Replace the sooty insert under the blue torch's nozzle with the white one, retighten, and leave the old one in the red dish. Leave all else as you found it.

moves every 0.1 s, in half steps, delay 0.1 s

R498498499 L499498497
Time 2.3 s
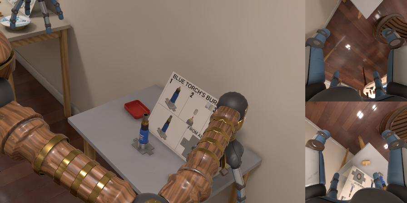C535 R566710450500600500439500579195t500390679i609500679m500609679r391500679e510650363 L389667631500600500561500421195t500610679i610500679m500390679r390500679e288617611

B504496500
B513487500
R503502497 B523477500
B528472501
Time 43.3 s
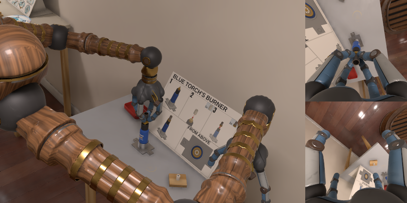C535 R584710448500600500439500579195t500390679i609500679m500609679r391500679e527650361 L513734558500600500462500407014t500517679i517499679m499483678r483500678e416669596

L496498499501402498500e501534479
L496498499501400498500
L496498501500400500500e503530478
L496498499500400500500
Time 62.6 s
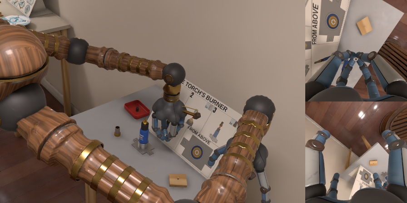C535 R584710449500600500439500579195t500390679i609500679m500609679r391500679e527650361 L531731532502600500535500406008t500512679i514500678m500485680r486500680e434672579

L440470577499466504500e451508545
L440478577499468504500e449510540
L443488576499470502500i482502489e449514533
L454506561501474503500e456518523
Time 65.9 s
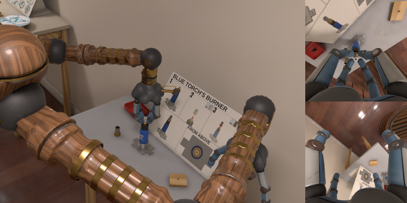C535 R584710449500600500439500579195t500390679i609500679m500609679r391500679e527650361 L513735557500600500568500427023t500521679i521500679m500478679r479500679e415681589

L496466499
L493458502e510478508
L479456512e497480516
L461460523t500502500i502500500m500498500r497500500e478490522
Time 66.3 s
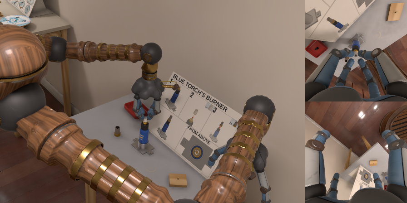C535 R584710449500600500439500579195t500390679i609500679m500609679r391500679e527650361 L513728557500600500568500427023t500521679i521500679m500479679r479500679e415678591

L437478536t500508500i508500500m500492500r492500500e453506526
L423498546t500513500i513500500m500487499r487500500e434518526
L419524547t500514500i514500500m500486500r486500500e425526521
L424544544m500490500e424532512
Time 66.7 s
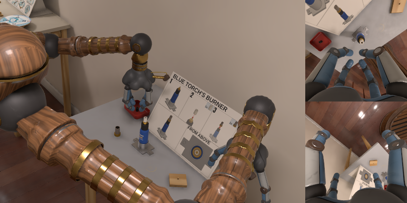C535 R584710449500600500439500579195t500390679i609500679m500609679r391500679e527650361 L499724566501600501568500427042t500531679i530500679m500470679r470500679e399681598

L437562538e432536502
L448574529e441536495
L459582522e453534490
L469584517e463532485
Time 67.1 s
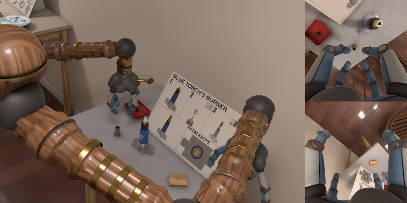C535 R584710449500600500439500579195t500390679i609500679m500609679r391500679e527650361 L486739574501600500568500427056t500538679i537500679m500462679r463500679e385690597

L482574511e478526484
L490560505e489520488
L494542500e497514491
L496526501
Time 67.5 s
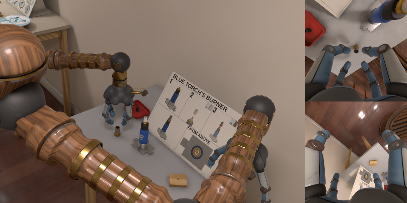C535 R584710449500600500439500579195t500390679i609500679m500609679r391500679e527650361 L483753576500600500568500427056t500538679i537500679m500462679r462500679e381694595

L497510501
hold
hold
L496512501
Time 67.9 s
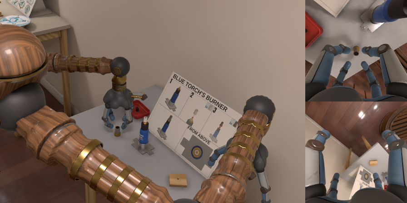C535 R584710449500600500439500579195t500390679i609500679m500609679r391500679e527650361 L483757576500600500568500427056t500538679i537500679m500462679r462500679e380695594

L497528501t500497500i497500500m500503500r503500500
L498536499t500495500i495500500m500505500r505500500
L496538499t500495500i495500500m500505500r505500500
L496534501t500495500i495500500m500505500r505500500e502506494
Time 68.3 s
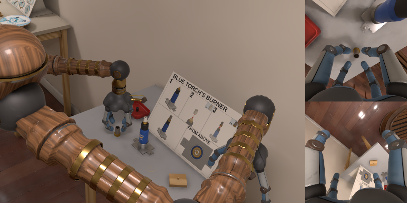C535 R584710449500600500439500579195t500390679i609500679m500609679r391500679e527650361 L483762576500600500568500427051t500535679i535500679m500464679r465500679e380697592

L497528501t500495500i495500500m500505500r505500500e503502497
L497520501t500495500i495500500m500505500r505500500
L496512499t500495500i495500500m500506500r506500500
L496506499t500495500i495500500m500506500r506500500
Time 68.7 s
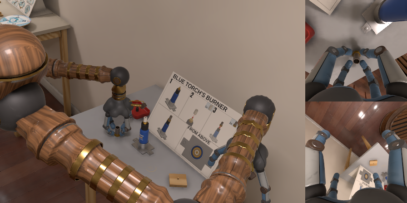C535 R584710449500600500439500579195t500390679i609500679m500609679r391500679e527650361 L483769576500600500568500427037t500528679i528500679m500471679r471500679e379699591

L498502499t500495500i494500500m500506500r506500500
Lt500495500i494500500m500506500r506500500
Lt500495500i494500500m500506500r506500500
Lt500495500i494500500m500506500r506500500
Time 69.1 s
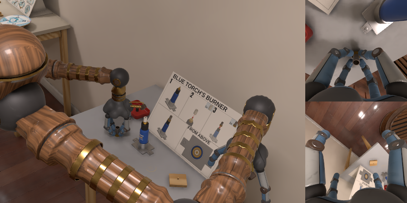C535 R584710449500600500439500579195t500390679i609500679m500609679r391500679e527650361 L483770576500600500568500427025t500522679i523500679m500477679r478500679e379699590

Lt500495499i494500499m500506499r506500499
Lt500499500i494500499m500502499r502500499
Lt500493496i489500494m500512493r512500493
Lt500486492i479500487m500522487r522500487
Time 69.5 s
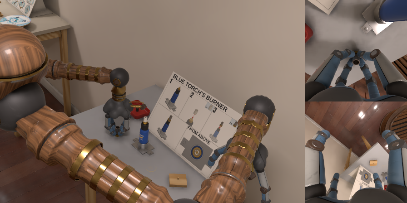C535 R584710449500600500439500579195t500390679i609500679m500609679r391500679e527650361 L483770576500600500568500427018t500519679i518500680m500481680r481500680e379699590

Lt500485491i479500486m500522487r523500486
Lt500486492m500521488
L496488501i480501488r522499487
L497474501
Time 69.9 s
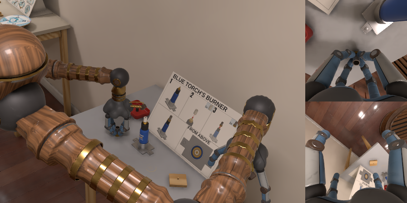C535 R584710449500600500439500579195t500390679i609500679m500609679r391500679e527650361 L483769576500600500568500427015t500517678i517500678m500483679r482501679e379699591

L498460499
L499450497e512480515
L504434495e519474519
L510418495t500486492i479501487m500522487r523499486e530470518
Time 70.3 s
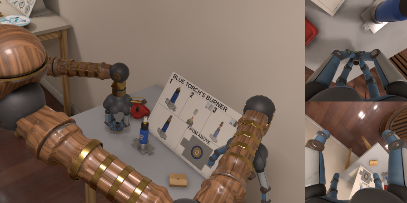C535 R584710449500600500439500579195t500390679i609500679m500609679r391500679e527650361 L483762575500600500568500427015t500517678i517500679m500483679r482500679e380697592

L516412489t500484490i476501485m500525485r526499484e539468517
L526412486t500482489i474501483m500527483r529499482e550464515
L535418478t500481489i473500482m500528482r530499481e560462510
L542422474e568460506
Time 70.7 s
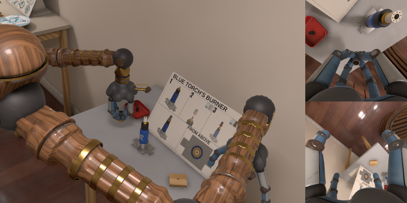C535 R584710449500600500439500579195t500390679i609500679m500609679r391500679e527650361 L487744573501600501568500427014t500517678i517500678m500483679r483500679e387690596

L549430468r529500481e574460500
L556438464e578462493
L563450462e581464485
L564464460e577468479
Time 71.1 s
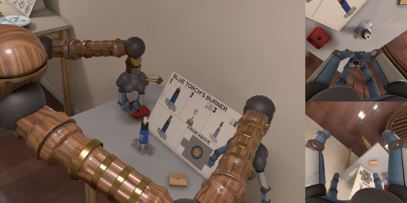C535 R584710449500600500439500579195t500390679i609500679m500609679r391500679e527650361 L501727565500600500568500427014t500517678i517500678m500483679r483500679e406680595

L554484465e563476477
L541502474e545486479
L523512487
L508512494
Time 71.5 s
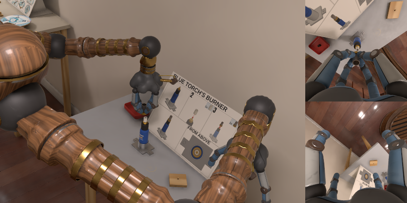C535 R584710448500600500439500579195t500390679i609500679m500609679r391500679e527650361 L512725558499600500568501427014t500517678i517500678m500483679r483500679e416677591

L499506497t500483490i476501485m499525484r526500484
L496502501t500487492i481501488m499520488r521500487
hold
hold
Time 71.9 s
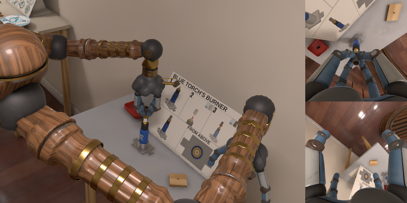C535 R584710449500600500439500579195t500390679i609500679m500609679r391500679e527650361 L513726558500600500568500427015t500517678i517500678m500483679r483500679e416677591

L498498499
L498502499500492500500
L498504499499486502500
L496508499499486502500
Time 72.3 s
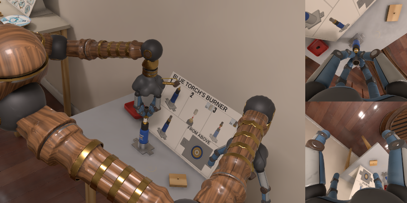C535 R584710449500600500439500579195t500390679i609500679m500609679r391500679e527650361 L513727558500600500570500428015t500517678i517500678m500483679r483500679e416678591

L498508499501490503500i481501489
L498510499
L498508499500498500500
L496510501
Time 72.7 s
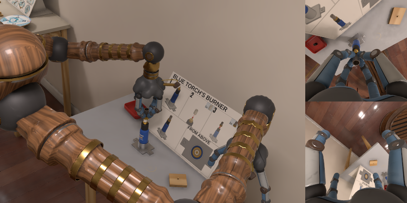C535 R584710449500600500439500579195t500390679i609500679m500609679r391500679e527650361 L513729558498600500575502434015t500517678i517500678m500483679r483500679e417679589

L496510501
L496510501
L497508501
L497508501
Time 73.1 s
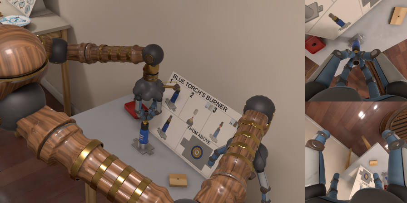C535 R584710449500600500439500579195t500390679i609500679m500609679r391500679e527650361 L513732558498600500575502434015t500517678i517500678m500483679r483500679e416681588

L496510499
L496510499
L497506501
L497504501t500485492i479501488m500522487r523499486
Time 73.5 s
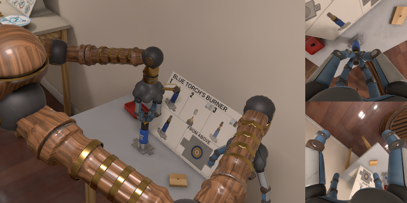C535 R584710449500600500439500579195t500390679i609500679m500609679r391500679e527650361 L513734558498600500575502434015t500517678i517500678m500483679r483500679e416682588

Lt500486492i481501489m500521488r522499487e504494501
Li479501488m500522487r523499486
Li481501489m500521488r522499487
Lt500485491i478501487m500524486r524499485
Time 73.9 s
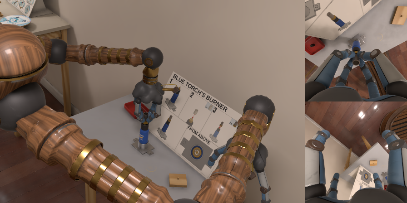C535 R584710449500600500439500579195t500390679i609500679m500609679r391500679e527650361 L513734558498600500575502434015t500517678i517500678m500483679r483500679e416681588

L498500499499504497500t500482489i474501484m500527482r528500482
L498500499499512496500t500481488i473501482m500529481r530500480
L498500499499536496500
L498500499501570498500r529499481e505474516
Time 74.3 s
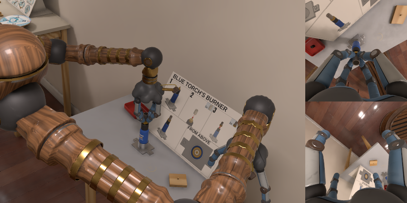C535 R584710449500600500439500579195t500390679i609500679m500609679r391500679e527650361 L513734558499600500573501431014t500517678i517500678m500483679r483500679e415681589

L498500499500594500500
L498500499498602499500e506462521
L498500499498602499500
L498500499499600497500e507466517
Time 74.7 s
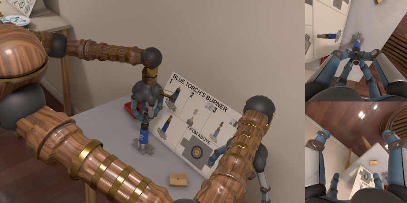C535 R584710449500600500439500579195t500390679i609500679m500609679r391500679e527650361 L513735558500600500518500402014t500517678i517500678m500483679r483500679e415675593

L498500499499598497500
L498500499500598500500e509468511
L500500500500598500500
L500500500498596499500e509468510
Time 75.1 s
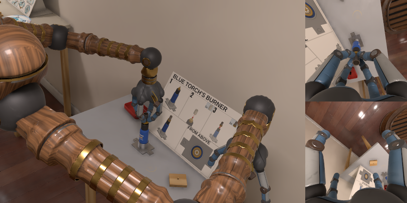C535 R584710449500600500439500579195t500390679i609500679m500609679r391500679e527650361 L513735558500600501446501416014t500517678i517500678m500483679r483501679e416667597

L498500499498596499500
L498500499498598499500
L498500499498598499500e511472506
L498500499500596500500
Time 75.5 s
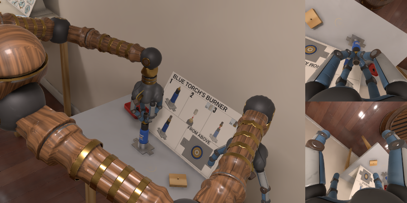C535 R584710449500600500439500579195t500390679i609500679m500609679r391500679e527650361 L513735558500600500403500474014t500517678i517500678m500483679r483501679e417661599

L498500499500596500500
L498500499500598500500e509474503
L498500499500598500500
L500500500500598500500
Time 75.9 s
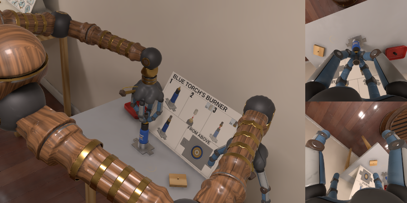C535 R584710449500600500439500579195t500390679i609500679m500609679r391500679e527650361 L513735558500600501416500554014t500517678i517500678m500484678r483501679e418654601

L500500500498596499500e510478501
L498500499500596500500
L498500499500598500500
L500500500500598500500e511482498
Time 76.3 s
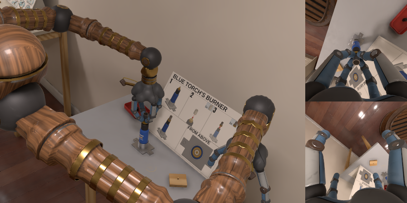C535 R584710449500600500439500579195t500390679i609500679m500609679r391500679e527650361 L513735558500600500465500594014t500518678i517500678m500484678r483501679e419650602

L500500500500596500500
L498500499501596498500e511482498
L498500499501598498500
L500500500500598500500
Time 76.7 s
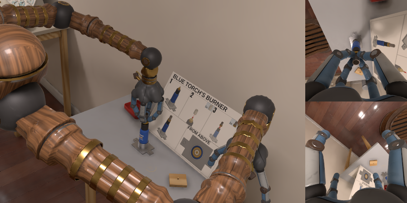C535 R584710449500600500439500579195t500390679i609500679m500609679r391500679e527650361 L513735558500600500537500593014t500517678i517500678m500484678r483501679e420646602

L500500500500596500500e512486496
L498500499501596498500
L498500499501598498500t500486492i480500489m500520488r521499488e509482499
L500500500500596500500t500496498i494500497m500506497r506500497
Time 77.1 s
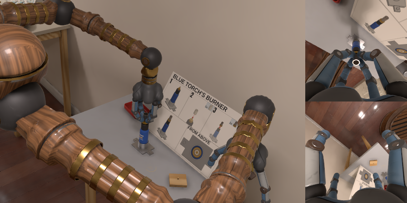C535 R584710449500600500439500579195t500390679i609500679m500609679r391500679e527650361 L513735558500600500590500544014t500517678i517500678m500483678r483500679e421643603

L500500500500590500500t500501500i501500500m500499500r499500500
L498500499501560498500t500502500i501501500m500499500r499500500
L498500499501524498500i501501499m500499499r499500499
Lt500503499i502501499m501499499r498500499
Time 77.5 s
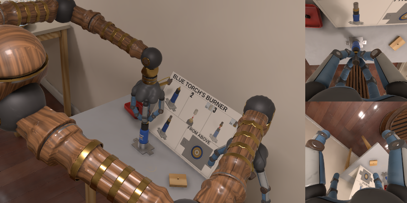C535 R584710449500600500439500579195t500390679i609500679m500609679r391500679e527650361 L513735558500600500599500484019t500519678i519499679m500480679r481500679e422640603

Lt500506500i506501499m501494499r493500499
Li507501500m501494500r493500501
L496498501500498500500i504500501m500494500r495500501
L496498501500468500500m500498501e503502497
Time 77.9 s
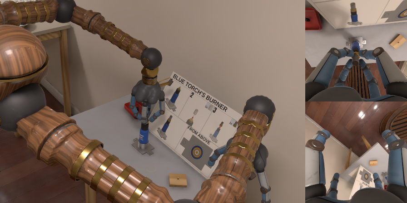C535 R584710449500600500439500579195t500390679i609500679m500609679r391500679e527650361 L513735558500600500598500482029t500524678i524500678m501476678r476500678e422640603

L496498499500432500500
L496498499500412500500e501512496
L497498501500404500500
L497498501500404500500m499501500e502518494
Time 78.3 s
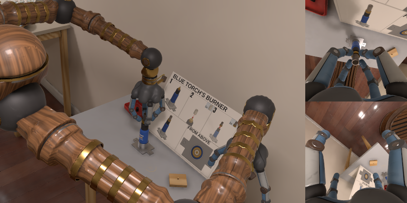C535 R584710449500600500439500579195t500390679i609500679m500609679r391500679e527650361 L513735557500600500597500525032t500525678i526500679m501474679r474500679e421641603

L496500499500404500500
L496498501501404498500e501516496
L497498501501404498500
L498498499500404500500e502516494
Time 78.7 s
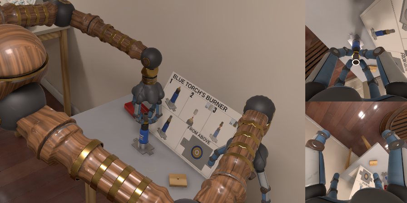C535 R584710449500600500439500579195t500390679i609500679m500609679r391500679e527650361 L513735558500600500547499588031t500525678i526500679m500474679r474500679e420646603

L496500499500404500500
L498498499500404500500e503518492
L498498499498404499500
L497498501500404500500e500520494
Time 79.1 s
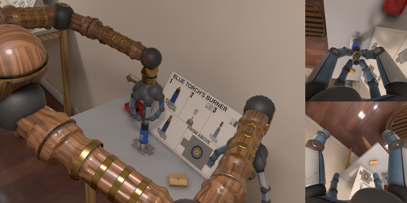C535 R584710449500600500439500579195t500390679i609500679m500609679r391500679e527650361 L513735558500600500475500597031t500525678i526500679m500474679r474500679e419650602

L496500501500404500500
L496498499500404500500e501522492
L496498499500404500500
L497498501500404500500e501522492
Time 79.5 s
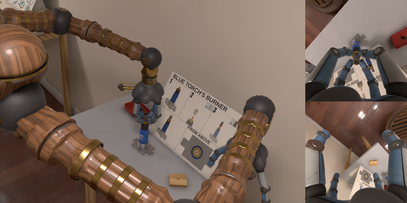C535 R584710449500600500439500579195t500390679i609500679m500609679r391500679e527650361 L513735558500600500422500563031t500525678i526500679m500474679r474500679e418653601

L497500501500404500500
L497498501500404500500
L496498499500404500500e499526489
L496498501500404500500
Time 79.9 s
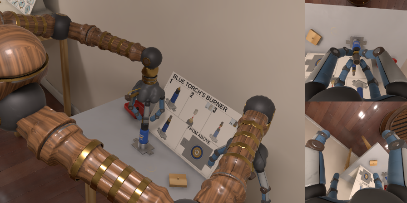C535 R584710449500600500439500579195t500390679i609500679m500609679r391500679e527650361 L513735558500600500400500494031t500525678i526500679m500474679r474500679e417659600

L496498501501404498500e500528487
L497498501501404498500
L498498499500404500500e503524486
L496500499500404500500
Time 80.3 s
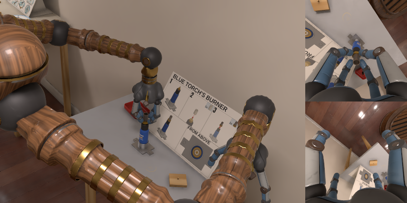C535 R584710449500600500439500579195t500390679i609500679m500609679r391500679e527650361 L513734558500600500437500422031t500525678i526500679m500474679r474500679e416667597

L496500499500404500500
L496498501500404500500t500497501i495500500m500505500r504500500e502530482
L497498501500402500500t500496501m500506500r505500500
L498498499501400498500t500495500i494500500m500506500r505500500e503530480
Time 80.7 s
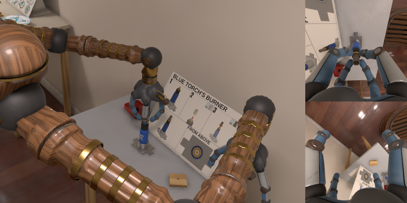C535 R584710449500600500439500579195t500390679i609500679m500609679r391500679e527650361 L513734558500600500497500400029t500525679i525500679m500475679r475500679e415672595

L496500499503398499500t500494500i494500500m500506500r505500500
L496498499500418500500t500494500i494500500m500504500r505500500
L496500499500494500500t500495500i494500500m500501499r501500500e505498497
L498500499502566501500t500496497i492500496m499510495r507500496e509468516
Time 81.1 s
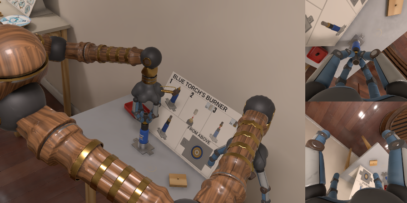C535 R584710449500600500439500579195t500390679i609500679m500609679r391500679e527650361 L513734558500600499563499423018t500518680i519500680m501480681r480500680e415679591

L496500501500596500500t500490493i483500489m499520489r517500490
L496500501500600500500t500484489i475501483m501529483r526499484e507464517
L496498499500600500500t500483490i474501483m501529482r526498484
L496498499500600500500t500483490i475501484r526497484e508464515
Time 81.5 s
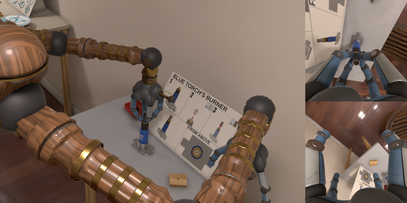C535 R584710449500600500439500579195t500390679i609500679m500609679r391500679e527650361 L513735558500600501507501400015t500517678i516499679m499482679r481502679e415673594

L497498501498600499500m502527483
L497498501498600499500e509468511
L497498501500598500500i476502484
L497498501500596500500e510470508
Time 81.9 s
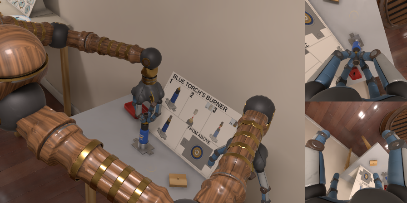C535 R584710449500600500439500579195t500390679i609500679m500609679r391500679e527650361 L513735558500600500436500423014t500517678i516499679m499482679r482502678e416666598

L497498501500596500500
L497498501500596500500e511472506
L499498502500594500500r525496484
L499498502499594502500e512474502
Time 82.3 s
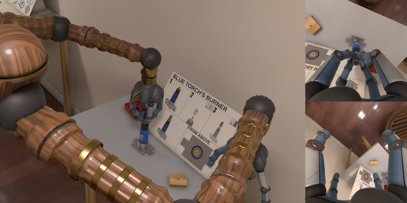C535 R584710449500600500439500579195t500390679i609500679m500609679r391500679e527650361 L513735558501600501401501486014t500517678i516500678m499483679r482502678e417659600

L499498502500596500500
L500498500500596500500e512472502
L500498500500594500500
L500498500500594500500
